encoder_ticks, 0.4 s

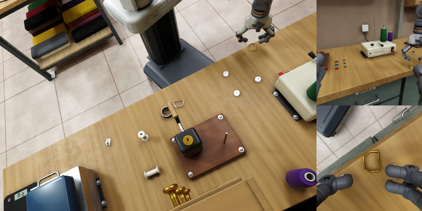R joints -21 92 131 0 -91 -21, 569 26 45, 1 1 -100, 75 66 1, 41, tips 0 -30 129, 12 28 130, -12 28 130. L joints 60 83 24 85 -97 -13, 463 408 203, 80 -60 -7, -60 -79 -9, 126, tips 0 75 145, 12 -74 147, -12 -74 147. Torso joints 646. Camera 878 -541 779, -45 10 -88, 62 75 -23
1814,3089,131,2049,1016,1811,41,0,-30,129,12,28,130,-12,28,130,2736,2993,24,3016,948,1902,126,0,75,145,12,-74,147,-12,-74,147,646

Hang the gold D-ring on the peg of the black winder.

1809,3070,134,2050,1032,1805,41,0,-29,130,12,29,131,-12,29,131,2736,2993,24,3016,948,1902,126,0,75,145,12,-74,147,-12,-74,147,646
